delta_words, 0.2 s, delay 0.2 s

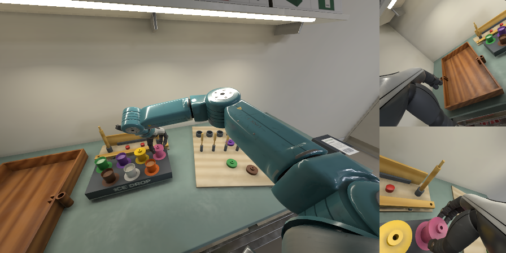R -147 402 442, -1 100 -3, 46 3 89, 42, tips 15 17 124, 25 75 125, 6 74 124. L -485 188 -103, 0 100 0, 62 0 -79, 96, tips 15 12 123, 21 -106 124, 4 -106 125. Base. Head -38 33. Camera 503, 0 54 84, 100 0 0

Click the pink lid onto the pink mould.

R right 1 down 11 tipaway 0 close 15t501523495i498487498m500489498 L right 0
